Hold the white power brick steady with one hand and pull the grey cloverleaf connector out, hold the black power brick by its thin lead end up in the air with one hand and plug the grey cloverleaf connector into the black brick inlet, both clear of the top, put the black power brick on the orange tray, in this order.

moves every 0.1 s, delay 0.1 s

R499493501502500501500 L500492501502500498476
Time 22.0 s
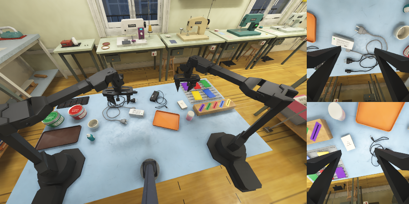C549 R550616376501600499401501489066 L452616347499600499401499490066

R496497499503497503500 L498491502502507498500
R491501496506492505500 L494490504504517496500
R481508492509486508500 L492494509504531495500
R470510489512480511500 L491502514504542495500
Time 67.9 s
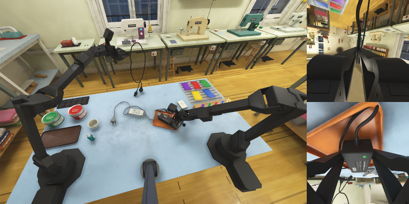C549 R531661343459588526450503413047 L460568414577526558438508578005

L501482444494505512500
L497486446494504513500
L492488449494504513500
L484490455496505511500
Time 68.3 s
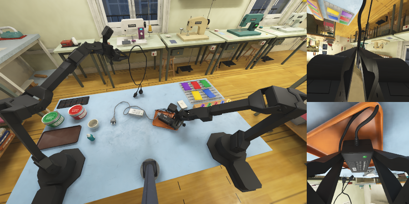C549 R531661343459588526450503413047 L461568399576542550442508581005

L477493463498506508500
L469495474501508503500
L462496483503509500500
L458497490504509497500
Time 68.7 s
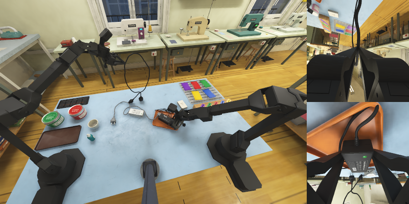C549 R531661343459588526450503413047 L457571388573554542447507584005

L458498492504508495500
L462500493504508494500
L467504494503508495500
L474515499501506498500
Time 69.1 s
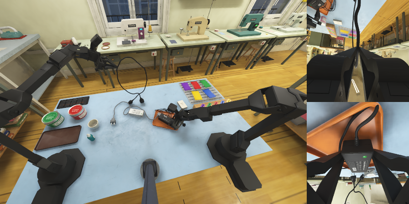C549 R531661343459588526450503413047 L444576388577553535456506589005

L482524504499504501500
L492522507498503504500
L499517507498502506500
L501507505499501505500
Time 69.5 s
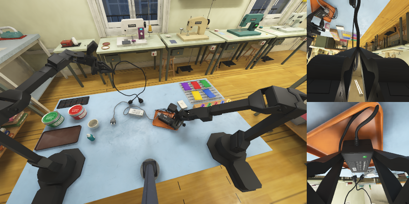C549 R531661343459588526450503413047 L437584389579554530461506592005

hold
hold
hold
hold
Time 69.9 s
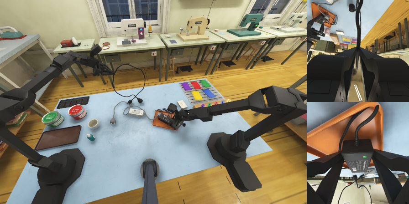C549 R531661343459588526450503413047 L437588391576558528461507592004

hold
hold
hold
hold
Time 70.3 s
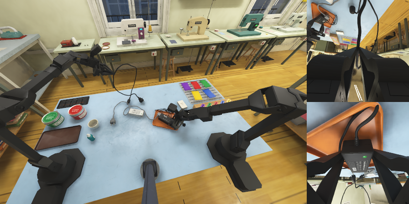C549 R531661343459588526450503413047 L437588391576558528461507592004

hold
hold
hold
hold
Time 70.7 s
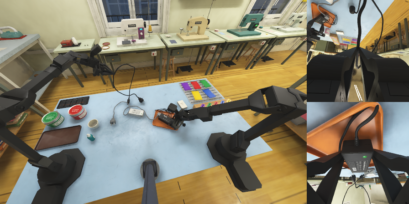C549 R531661343459588526450503413047 L437588391576558528461507592004

hold
hold
hold
hold
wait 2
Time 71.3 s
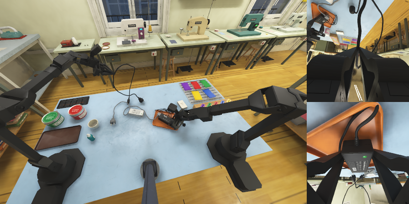C549 R531661343459588526450503413047 L437588391576558528461507592004

L500482501504497496500
L499473503506493492500
L500467506507490489500
L500461507509488487500
L501459508510488486500
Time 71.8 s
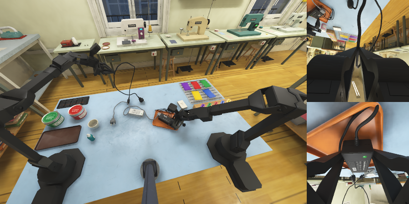C549 R531661343459588526450503413047 L437586393578553534456507589004

L502460509511488486500
L504462511511488486500
L506464512512489486500
L509472514511490485500
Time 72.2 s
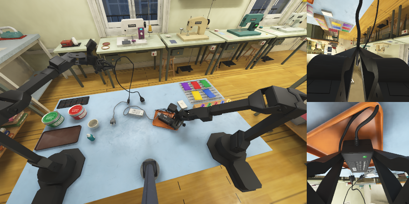C549 R531661343459588526450503413047 L438579398578539549445507583004

L510479517511491485500
L512483518511492485500
L514486520511494485500
L516487522511496484500
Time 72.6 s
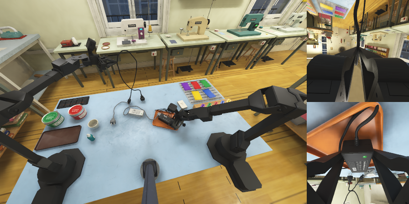C549 R531661343459588526450503413047 L441575404578521559438505579004

L518484522511497483500
L520484522511498483500
L523483521511498484500
L525484519511499485500
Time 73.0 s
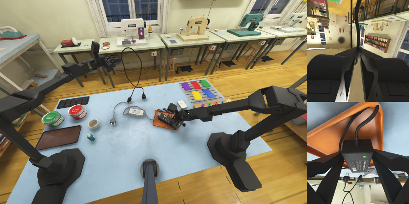C549 R531661343459588526450503413047 L446574411578503563437505577004

L527485517511501485500
L528485515510502485500
L529486514509502486500
L529486513509503487500
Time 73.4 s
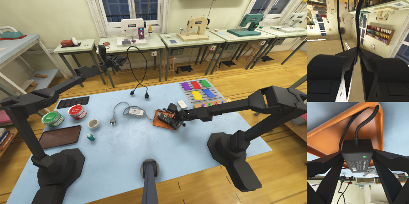C549 R531661343459588526450503413047 L454574418577486563438506578004

L529487512509503488500
L524486509508503489500
L517485506506502491500
L510484502
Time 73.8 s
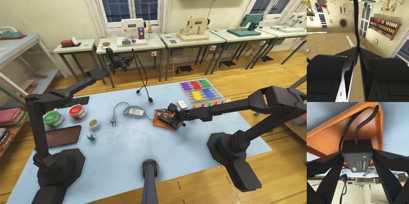C549 R531661343459588526450503413047 L463575422576475559440506580004

hold
hold
hold
hold
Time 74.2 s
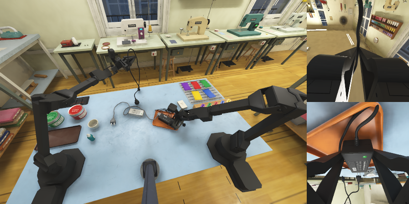C549 R531661343459588526450503413047 L465575423576472559441508580004

hold
hold
hold
hold
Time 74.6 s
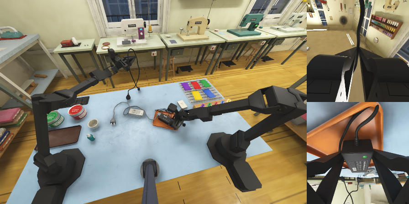C549 R531661343459588526450503413047 L465575423576472559441508580004

hold
hold
hold
L503476489505501497500
L507469480506502496500
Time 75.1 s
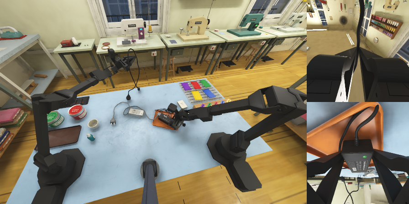C549 R531661343459588526450503413047 L465575423576472559441508580004

L513467471506503496500
L518466464506505495500
L520462460506506495500
L520463460506506494500
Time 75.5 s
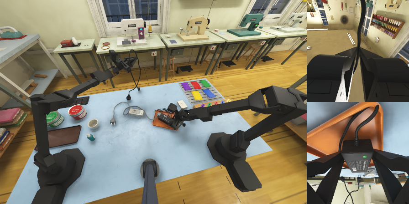C549 R531661343459588526450503413047 L468575419577471557442507581004

L519465461505505495500
L517466461505505495500
L513467464505505496500
L506469469504505497500
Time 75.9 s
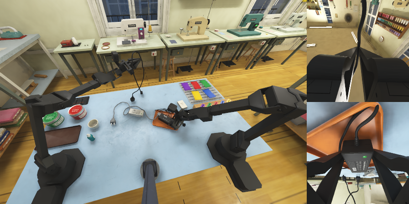C549 R531661343459588526450503413047 L476573410579468552447507584004

L494473481502503499500
L483475491501500501500
L473474500501499503500
L467472506502497504500
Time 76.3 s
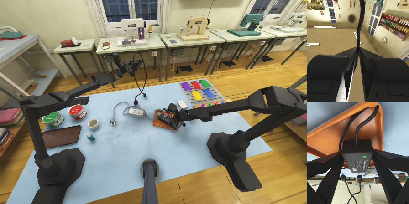C549 R531661343459588526450503413047 L478573405582469549451507587004

L463473510501497505500
L462475510501497506500
L464476510500498506500
L465476509501498507500
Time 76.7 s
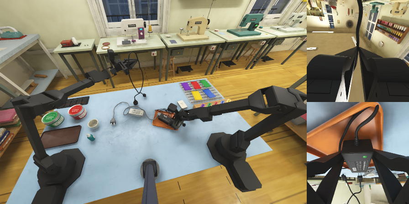C549 R531661343459588526450503413047 L469574409582478552448508585004

L465476507500499508500
L466478504500499509500
L467480501498500511500
L468484496497500514500
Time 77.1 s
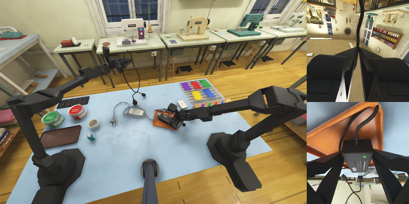C549 R531661343459588526450503413047 L459577414583490555446509584004

L471491490495500517500
L475498483493500519500
L482502475492501520500
L489506469491502520500
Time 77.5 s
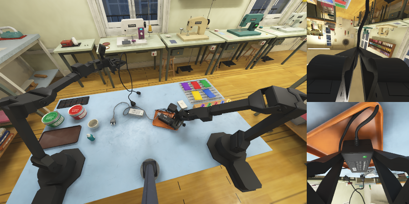C549 R531661343459588526450503413047 L449582415583511555444509583004

L494507467491503520500
L496506466491503519500
L497506465491503519500
L496506465492502518500
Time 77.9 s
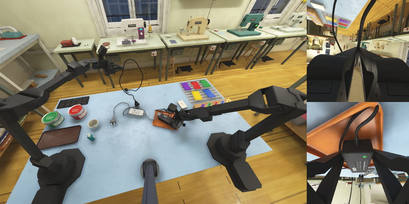C549 R531661343459588526450503413047 L446590407579537549444509582003

L495507466493502518500
L494507469493502516500
L496501477496502511500
L497493485500501506500
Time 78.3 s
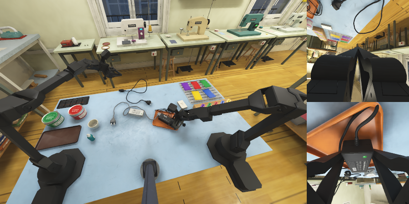C549 R531661343459588526450503413047 L445598398570558542444509582000

hold
hold
hold
R497495502501500502500 L500488500502500499500
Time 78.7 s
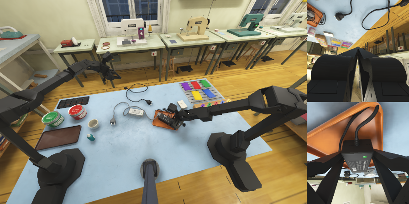C549 R531661343459588526450503413047 L444601396566564539444508583000

hold
hold
hold
hold
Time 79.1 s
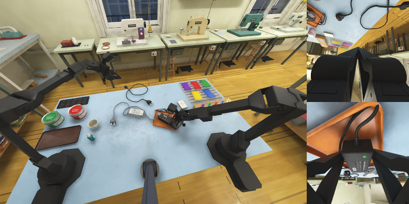C549 R531661343459587526450503413047 L444601395566564539444508583000

hold
hold
hold
L501490501503498499522
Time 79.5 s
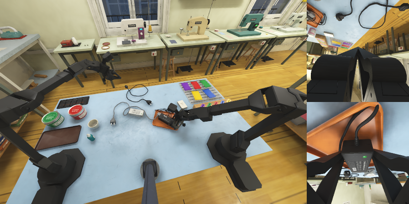C549 R531661343459587526450503413047 L444601395566564539444508583000

L502500505501492499500
L505513510499483500500
L506528516496473502500
L506535520496467503500
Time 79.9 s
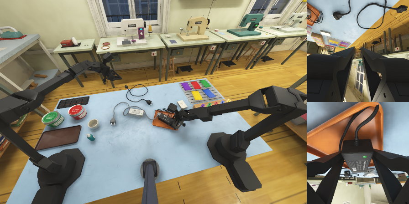C549 R531661343459587526450503413047 L444603397563564543438509578018

L506532521497469503500
L506522520500474503500
L504516518501479503500
L503513517501480502500
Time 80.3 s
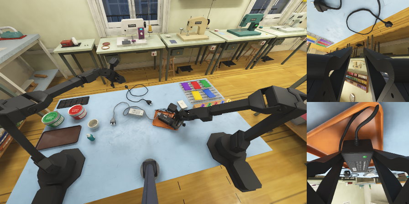C549 R531661343459587526450503413047 L446615403543570557414513550022

L504512517501481502500
L504514516500481503500
L505514515500481503500
L505516514499480503500
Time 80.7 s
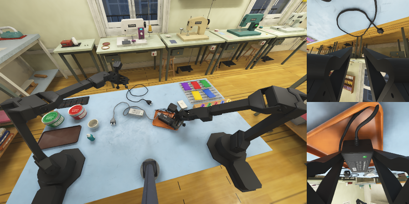C549 R531661343459587526450503413047 L446623407527572563405512527022

L505522516498474503500
L505531519496469503500
L506539521496467504500
L506543521497471504500
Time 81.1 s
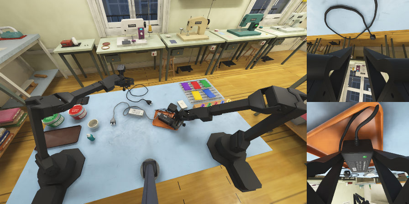C549 R531661343459587526450503413047 L447633411507577564401511497022

L506536519499480503500
L505526516
L504511512
L503499508503499499500
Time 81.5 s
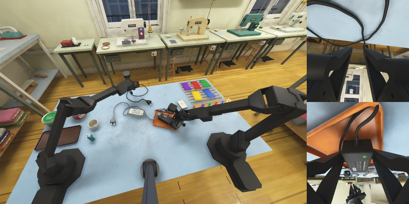C549 R531661343459587526450503413047 L449649416487580559405506471022

hold
hold
L498493509503497499500
L494498513503495499500
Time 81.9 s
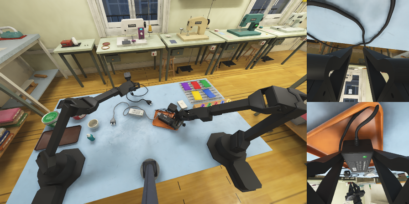C549 R531661343459587526450503413047 L449652417486580559405505470022

L490504515502493500500
L488508516502492500500
L488511516502492500500
L490513515502493500500
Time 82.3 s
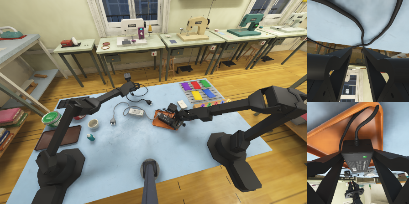C549 R531661343459587526450503413047 L447656420482580558407505465022

L493514514503496499500
L496513513
L497512510503499499500
L498509507502500500478
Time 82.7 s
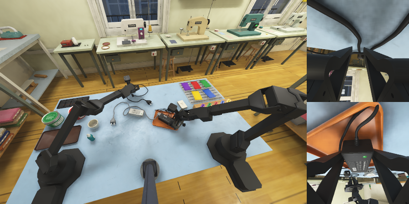C549 R531661343459587526450503413047 L444664423478580556409504459022

L497509505
hold
hold
hold
